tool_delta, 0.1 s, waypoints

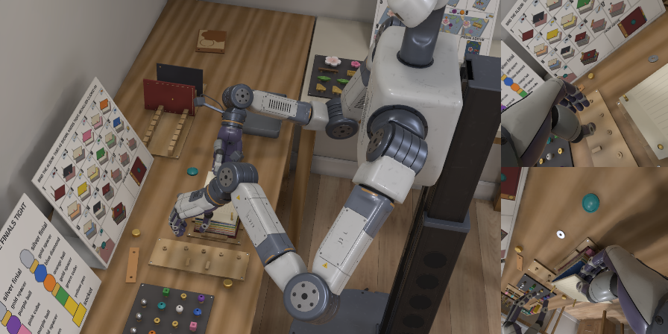R -21 1239 1375, -14 12 -98, -6 99 13, 2, tips 15 39 124, 20 57 125, 5 56 125, -12 55 122, -27 55 109. L -70 1229 1170, 0 100 0, 99 0 -17, 31, tips 15 -24 125, 21 -70 126, 4 -70 126, -12 -70 122, -28 -72 110. Base. Camera 1325, 4 66 75, 100 -6 0

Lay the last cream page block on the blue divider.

R500502501487492506502t500500499i500501500m500502500r500501500l500502500 L500500500500500500499t500500500i500501500m500500499r500500500l500500500 B500500500
